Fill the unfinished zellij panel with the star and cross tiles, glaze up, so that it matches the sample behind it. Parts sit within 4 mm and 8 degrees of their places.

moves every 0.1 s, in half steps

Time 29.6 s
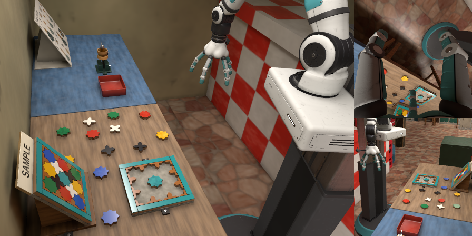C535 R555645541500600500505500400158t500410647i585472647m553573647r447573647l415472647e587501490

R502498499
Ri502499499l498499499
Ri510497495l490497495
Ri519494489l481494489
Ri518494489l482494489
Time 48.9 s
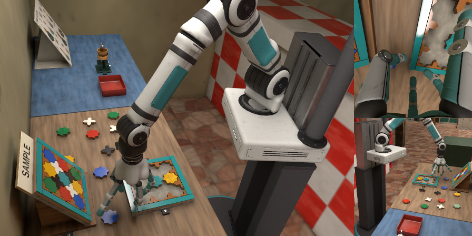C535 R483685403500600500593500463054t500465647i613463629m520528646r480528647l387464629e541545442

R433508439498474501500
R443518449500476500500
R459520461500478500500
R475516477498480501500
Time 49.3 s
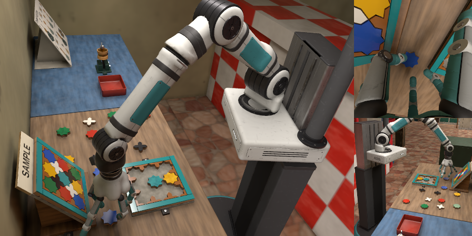C535 R472689393500600501598500480054t500465647i613463629m520528646r480528647l387464629e533556436

R489506491
R497500500498496501500
R501498502
hold
R501500502
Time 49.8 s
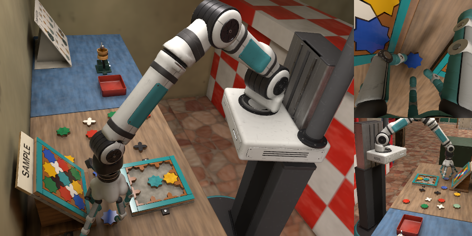C535 R471690392500600500599500483054t500465647i613463629m520528646r480528647l387464629e532557435

R504514505
R504528507500498500500t500502500m500499500r501498500
R504530507t500505500m498496500r503496500
R501524504t500508500m495494500r505493500
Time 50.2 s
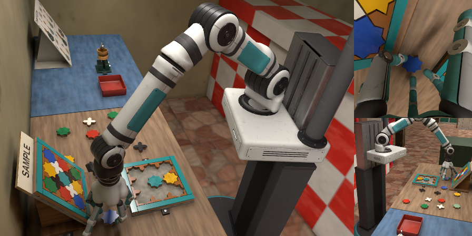C535 R471695393500600500599500484050t500467647i613463629m520527646r480527647l387464629e531560434

R501512502t500510500m494492500r506491500
Rt500505500m494492500r503496500
Rt500501499m500500499r501498499
Rt500503497i498501502m500500498r503496497l503501503
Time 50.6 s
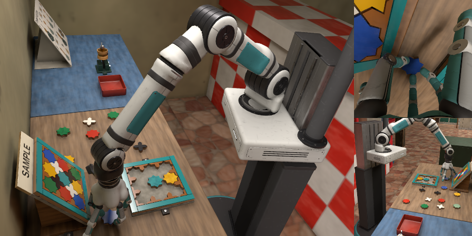C535 R471696392500600500599500484038t500474647i613463629m515521647r483523647l387464629e530561434

Ri496501504l506502505
Rt500506498i495502505m498497499r504495498
Rt500505499i494502505m497497499r504495498l506502505
Rt500506499i495502504m496496499r504494498l506502505
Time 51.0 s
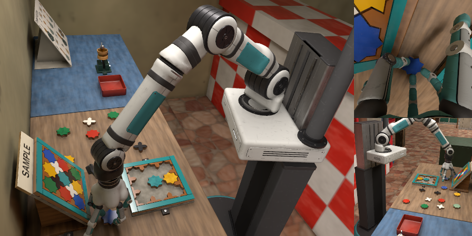C535 R471696392500600500599500484036t500476645i607465634m516521646r484521646l393466634e530561434

Rt500506498i495502504m496495498r505494497l506502505
R503498503t500507497i494502505l506502504
R503492503i494502504l506502504
R503478503l506502503
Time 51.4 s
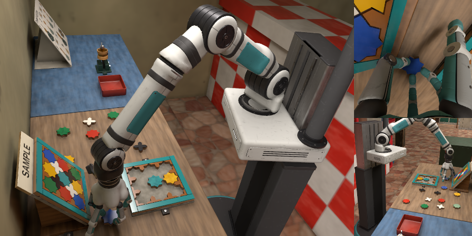C535 R471696393500600500599500484035t500477646i601467639m517520646r484521646l401468640e530561434

R505462503498502501500t500503498i497501502m497498498r504496498l506502503
R520452512498512501500i496501502l505501503
R539450522500522500500l505501503
R563464533500526500500l504501502
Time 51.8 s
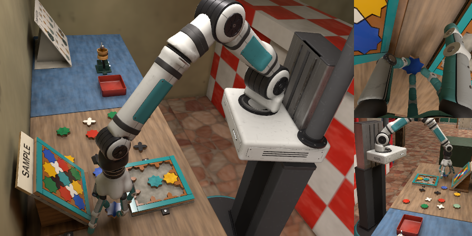C535 R475687395499600500597501476035t500477645i595469642m517520646r484520646l407470643e535553437

R579480543500526500500t500504499i497501501m496497499l502501501
R585492548500526500500t500505498i496501502m496497498r505496497l501501500
R587496550502526499500i496501502m495496498r505495497l501500500
R587498550500526497500t500506498i497501502
